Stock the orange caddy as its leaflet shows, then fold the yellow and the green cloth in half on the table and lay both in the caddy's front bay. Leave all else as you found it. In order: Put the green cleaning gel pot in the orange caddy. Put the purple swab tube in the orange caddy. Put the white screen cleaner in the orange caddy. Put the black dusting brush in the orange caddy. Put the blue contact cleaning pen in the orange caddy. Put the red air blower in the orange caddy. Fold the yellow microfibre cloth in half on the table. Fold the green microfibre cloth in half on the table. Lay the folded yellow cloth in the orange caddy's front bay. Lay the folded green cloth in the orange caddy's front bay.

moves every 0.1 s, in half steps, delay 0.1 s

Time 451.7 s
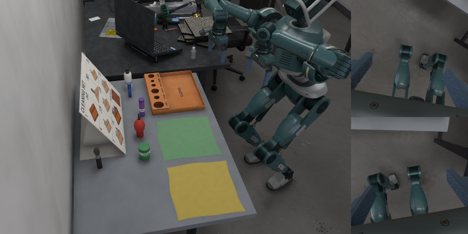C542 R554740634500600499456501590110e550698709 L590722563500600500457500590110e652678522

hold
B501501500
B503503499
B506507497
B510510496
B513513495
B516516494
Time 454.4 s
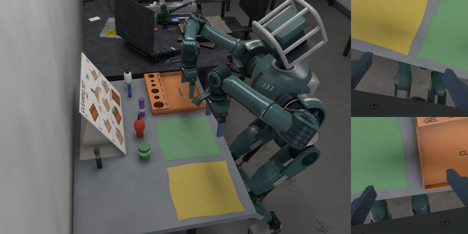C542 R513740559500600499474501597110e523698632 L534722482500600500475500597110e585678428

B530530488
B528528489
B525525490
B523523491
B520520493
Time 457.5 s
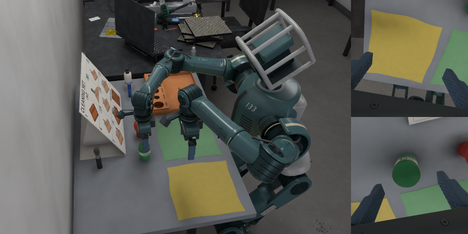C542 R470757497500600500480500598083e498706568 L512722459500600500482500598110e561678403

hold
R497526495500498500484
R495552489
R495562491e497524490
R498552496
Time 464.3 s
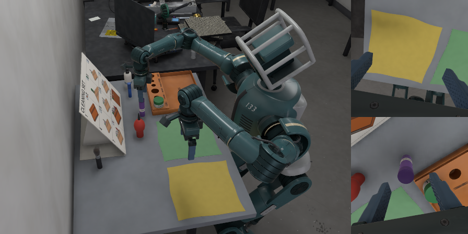C542 R464751563500600500515500599061e515706618 L512722459500600500482500598110e561678403

R484550495
R489560497
R495552498e497512499
R500530500
R500510500
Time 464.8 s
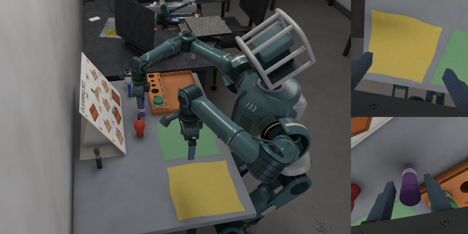C542 R462763562500600500515500599045e513710617 L512722459500600500482500598110e561678403

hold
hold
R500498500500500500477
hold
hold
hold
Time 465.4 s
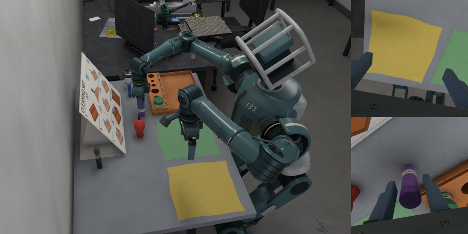C542 R462763562500600500515500599032e513710617 L512722459500600500482500598110e561678403

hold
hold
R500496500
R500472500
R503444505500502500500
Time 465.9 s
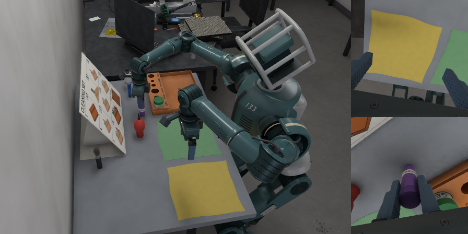C542 R462761562500600500515500599026e513709617 L512722459500600500482500598110e561678403

R514422522500510500500
R528416542500518500500
R542426560500524500500
R551448573500530500506
R554490578500532500500
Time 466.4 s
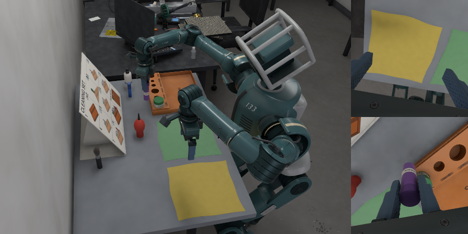C542 R470742575499600500532501595026e523705627 L512722459500600500482500598110e561678403

R552528575502532499500
R535550552501522497500
R516550523
R505532506500502500500
hold
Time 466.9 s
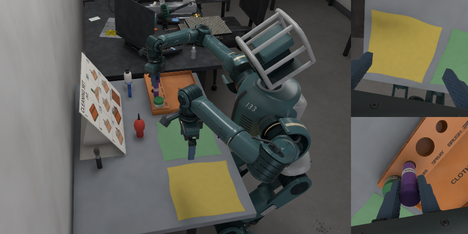C542 R478751586500600500547500588026e533711636 L512722459500600500482500598110e561678403

hold
hold
R497504499501500497500
R498508501499500494500
R498510501498500492500
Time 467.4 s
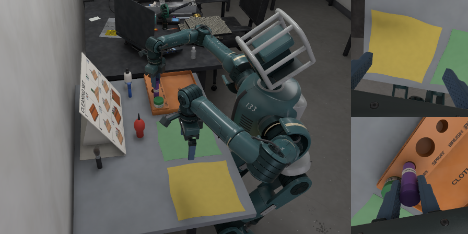C542 R478752586502600500547499588026e533711635 L512722459500600500482500598110e561678403

R498510501497500495500
R498514501
R498518501e499496498
R500526500
R500530500500500500500
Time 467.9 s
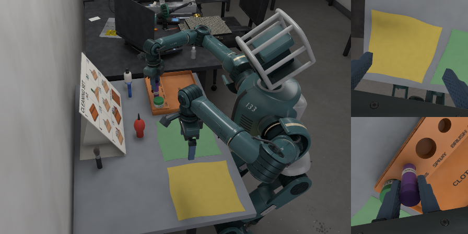C542 R477757586505600498547499588026e533711635 L512722459500600500482500598110e561678403

R501534502
R500532500
R500520500
R500512500
hold
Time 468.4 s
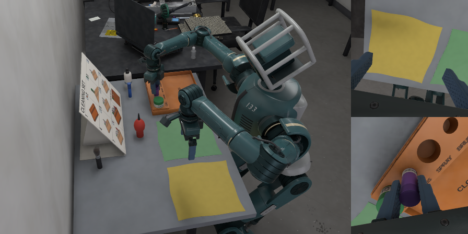C542 R478762586504600499547499588026e533713636 L512722459500600500482500598110e561678403

hold
R500512500499500498510
hold
hold
hold
R501494502
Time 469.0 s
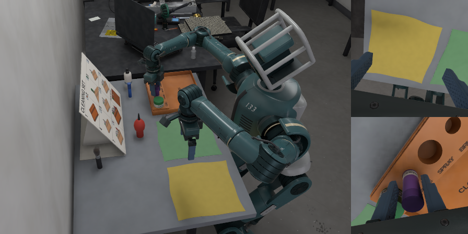C542 R478763586505600498547499588036e533713636 L512722459500600500482500598110e561678403

R498474501
R495452503
R478442518501504502500
R457442535501506502500
R439460552501508502500
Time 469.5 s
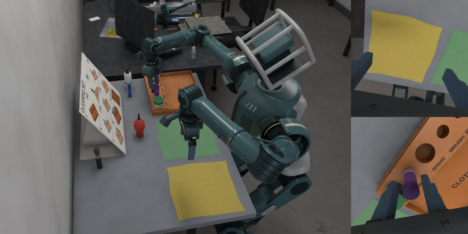C542 R473751591504600498549499587036e531710634 L512722459500600500482500598110e561678403

R428482562501510502536
R426492565502510504500
R424494566504512503500
R426492565504512503500e465486466
R429494563502510504500e462482461
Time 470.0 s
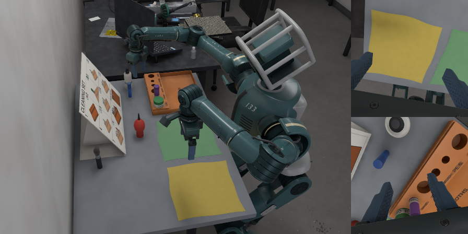C542 R453747608503600499558499581064e523708627 L512722459500600500482500598110e561678403

R441494551502508504500
R457496535502506504500
R476500519
hold
R498500501
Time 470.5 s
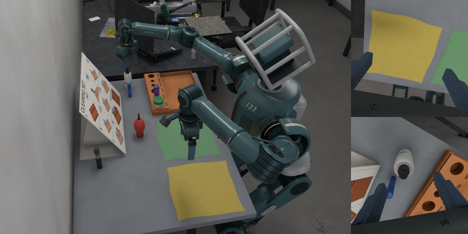C542 R443746616500600500562500579072e517706620 L512722459500600500482500598110e561678403

hold
R498504501
R494522501
R489544501500500500484
R485566501
R485576501
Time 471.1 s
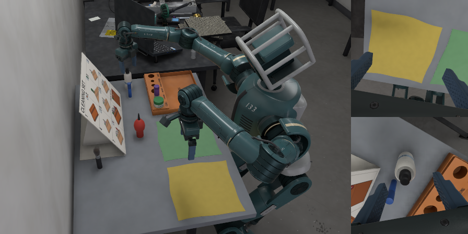C542 R441753617500600500562500579063e515709620 L512722459500600500482500598110e561678403

R490568503
R496548502
R500526500
hold
hold
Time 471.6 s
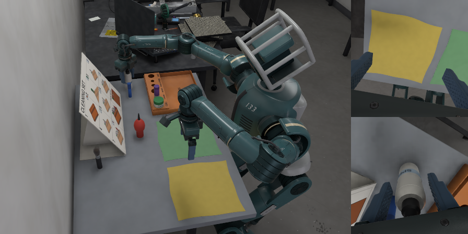C542 R439766617500600500562500579056e515714619 L512722459500600500482500598110e561678403

hold
R500500500500500500477
hold
hold
hold
hold
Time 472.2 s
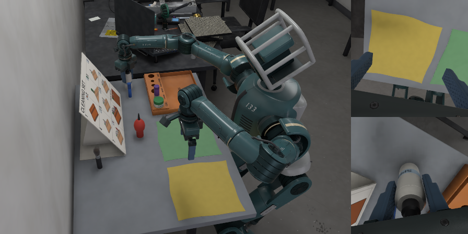C542 R439766617500600500562500579038e515714619 L512722459500600500482500598110e561678403

hold
R500488500
R500464500
R516448492500498500500
R543444478500494500500
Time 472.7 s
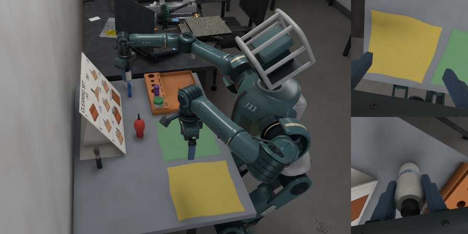C542 R441760616500600500561500579038e516711620 L512722459500600500482500598110e561678403

R563452470500492500500
R577466463500490500500
R585478459500488500500
R586480458500488500500
R585482456499488498500
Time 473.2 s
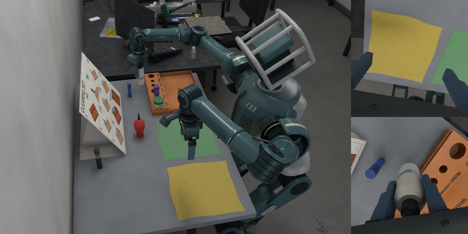C542 R461751606499600501553500585038e531711634 L512722459500600500482500598110e561678403

R584486457499488498500
R566502466499492498500
R538524483499496498500
R512530494
R504518498
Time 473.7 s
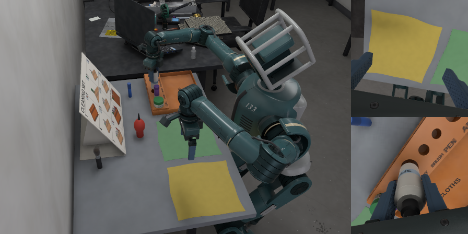C542 R475754599500600500548500588038e538713639 L512722459500600500482500598110e561678403

hold
hold
hold
R498508501499500498500
R498516501
R498520501501500497500
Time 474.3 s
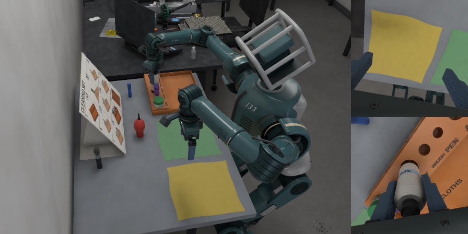C542 R475755599501600500548500588038e538714639 L512722459500600500482500598110e561678403

R498520501
R500524500e503496501
R500530500
R500534500
R501534502
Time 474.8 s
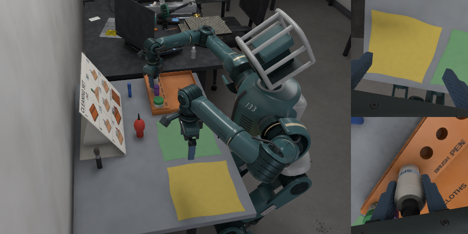C542 R475763599502600500548499588038e538714639 L512722459500600500482500598110e561678403

R501520502
R502506499
hold
hold
R500506500499498498510 L503504492502488499500
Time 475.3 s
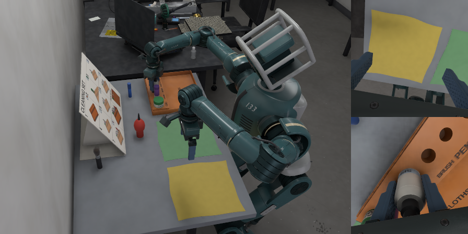C542 R475766599501600500548499588038e539715639 L512722459500600500482500598110e561678403

R500502500 L506510486504474498500
R499476498 L509514478505462497500
R499446498 L513514473504452495500
R498420496501504502500 L514516470506448495500
R495404491499508503500 L514518470507448496500e533512476
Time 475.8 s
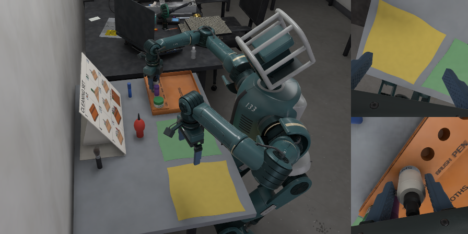C542 R475758599501600500547499588048e538713639 L514725454502600504451497587110e566682398

R490402476501516506500 L513516469507450496500e534510478
R483412459503528510507 L512516471506450495500e532514479
R473438435502546517500 L511518469506450495500e530518480
R467464414501562524500 L511518469504450495500
R465480401498568528500 L512516471505448497500
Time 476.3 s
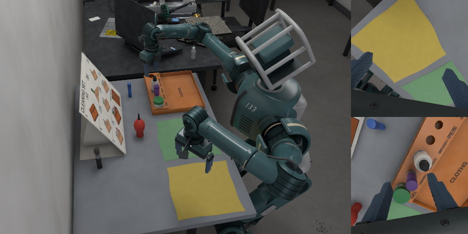C542 R471737588491600502570505571055e529705632 L518730445502599512416496554110e575686392

R464486399495568530500e457468455 L512516471507448496500
R462492400490568530500e456468449 L511518469506450495500
R462494400487570531500 L511518469506450495500
R464498399484568531500 L511518469506450495500
R465498401481566532500 L510516472505452497500
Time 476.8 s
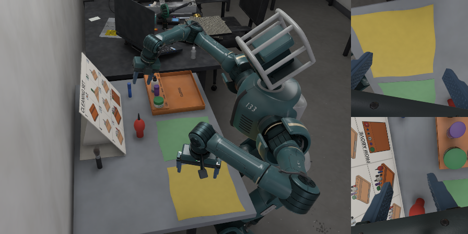C542 R461733560468595508594530514055e516698616 L521735437499598518400498508110e584693386

R464500399477564534500 L508512476504460498500
R464502399474562533500 L507508483503472496500
R464504399471562535500 L504506491501486497500
R465506401466560535500e468492415 L501502497500496500500
R467508400465556536500
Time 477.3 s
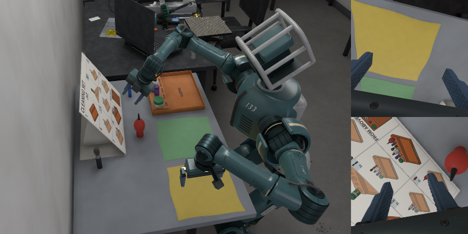C542 R451734533447584513571552452055e505695594 L523737433496598520402500481110e589697384

R468512402465554536500
R466518403462554535500
R466520403460552536500
R466522403458548537500
R467526405457546538500
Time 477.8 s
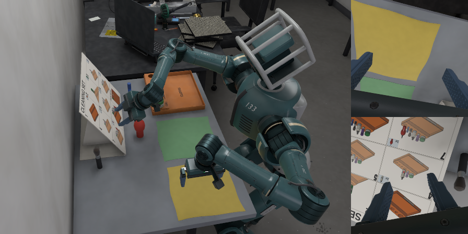C542 R443738508431570517524544414055e500698572 L523737433496598520402500481110e589697384

R469530408457542538500
R471532414457538535500
R477528429464530530500
R481522449473520523500
R490512476484510513500
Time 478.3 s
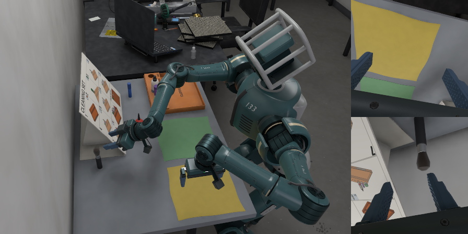C542 R435746482417552521478505402055e503712541 L523737433496598520402500481110e589697384

R495504496
hold
R498500501
hold
R498504501
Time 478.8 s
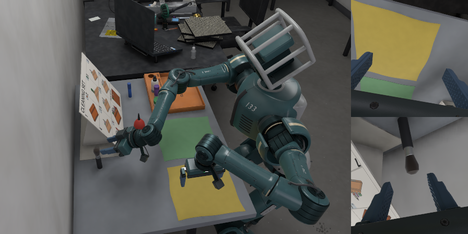C542 R434747481416550521476500403055e504712541 L523737433496598520402500481110e589697384

R485524501
R470548502500500500484
R456574502
R450584503
R458574506
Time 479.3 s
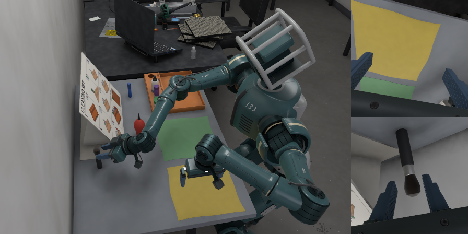C542 R425761481416550521475500403039e506722536 L523737433496598520402500481110e589697384

R471554506
R484528504 L500500500
R494510501500500500500
R500500500
hold
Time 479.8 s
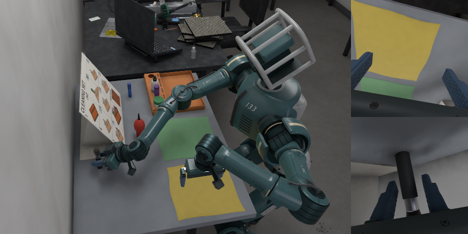C542 R421768482416550521476500403039e508727532 L523737433496598520402500481110e589697384

R500500500500500500478
hold
R500500500
hold
hold
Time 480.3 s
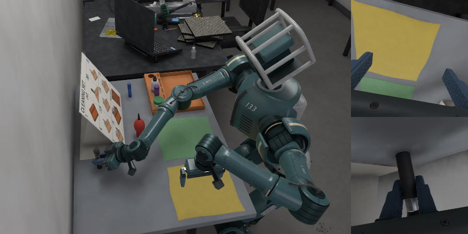C542 R421768482416550521476500403020e508727533 L523737433496598520402500481110e588697384

hold
R500494500
R500472500
R504446500500496500500
R519440502500488500500
R534444505500480500500
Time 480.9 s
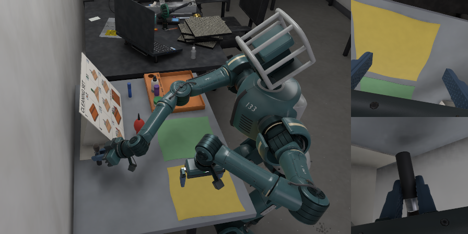C542 R423759482415550517480500402020e504721539 L523737433496598520402500481110e589697384

R544446507500476500500
R554446513500470500500
R565446518500462500500
R564448537499456498500e491450626
R555452559499454498500e502458645
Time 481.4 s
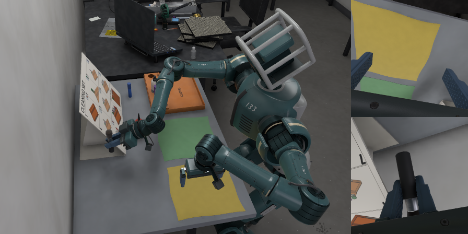C542 R438745487414550490511500401020e498707567 L523737433496598520402500481110e589697384

R545460578500454500500e517472655
R536466587500456500500e533482656
R528474594501458497500
R523478598501458497500
R522480599502460499500
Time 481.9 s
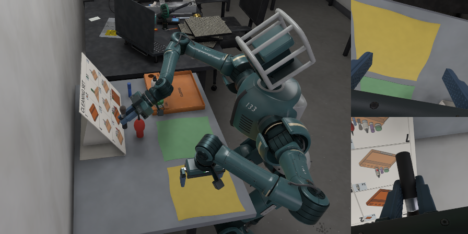C542 R448736511425551457550500413020e509703608 L523737433496598520402500481110e589697384

R518482601502460499500e584502616
R515484596499462498500e585500596
R512486588499468498500e577504575
R510488585500472500500 Le503494501
R509488583500470500500
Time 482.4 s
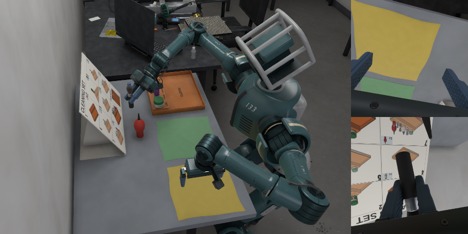C542 R452731537442550436574500433020e530706632 L523737433496598520402500481110e589697385

R510490585500470500500e548548541
R512490593502468499500e541546531
R515492600501466497500
R517490604499464498500
R517494604500464500500
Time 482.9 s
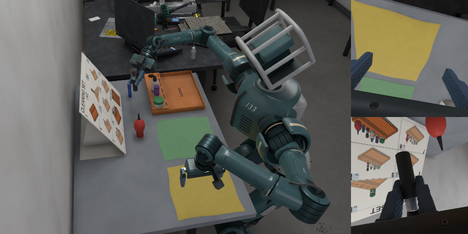C542 R455728563464550422591499457020e541715640 L523737433496598520402500481110e589697385

R520500604500464500500
R523506605500464500500
R527514605500466500500
R530524602501468497500
R537546589501474497500
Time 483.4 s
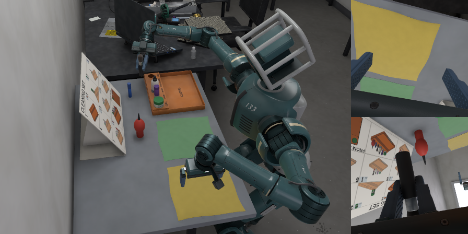C542 R461730592489549414599500487020e542717641 L523737433496598520402500481110e589697385

R542566573502480499500
R544580560502486499500
R545588549501490497500
R534580532
R517566516
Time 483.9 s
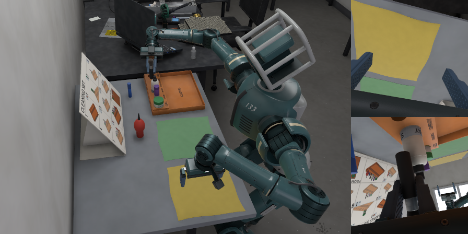C542 R472751607499549413600500499020e547720643 L523737433496598520402500481110e589697385

R505542504502498499500
hold
R500502500
hold
hold
R499506498
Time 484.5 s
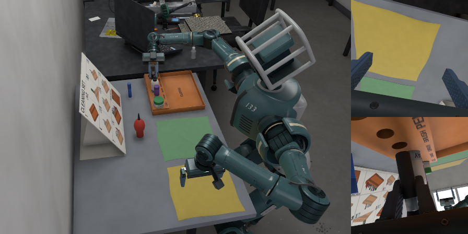C542 R473756608500550413600499500020e547721643 L523737433496598520402500481110e589697385

R499514498
R499520498
R500520500
R500524500
R500530500
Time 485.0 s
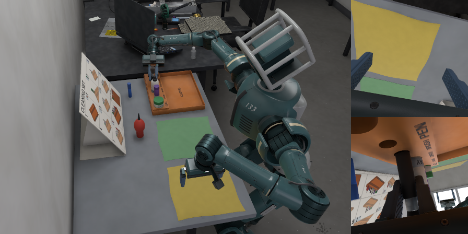C542 R473761607500550413600499500020e546722643 L523737433496598520402500481110e589697385

R500534500
R502536499
R502526499
hold
hold
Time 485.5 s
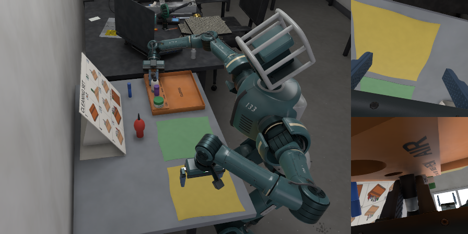C542 R473768607499550413600500499020e545723642 L523737433496598520402500481110e589696385

hold
R500510500500500500513
hold
hold
hold
